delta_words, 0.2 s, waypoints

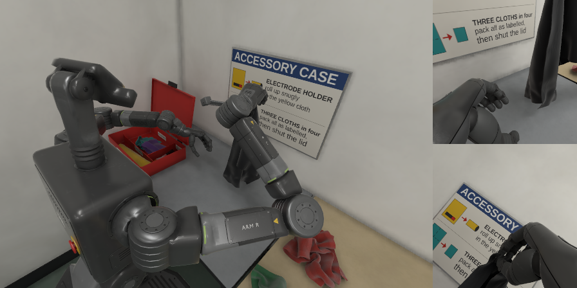R 142 288 709, 35 67 66, 31 -74 59, 0, tips 16 43 122, 22 58 125, 4 59 125, -13 54 122, -27 56 109. L -30 575 800, 39 83 -39, -84 16 -52, 49, tips 15 -15 124, 21 -79 125, 4 -79 125, -12 -80 122, -28 -82 109. Base. Camera 1559, 3 55 83, 100 -5 0

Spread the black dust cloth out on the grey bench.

R right 0 close 1t501511495i499491496m500496498r500500500l500500500 L right 19 down 8 near 1 tipnear 7 ccw 3 tipright 1 open 1t500500500i500500500m500500500r500500500l500500500 B500500500
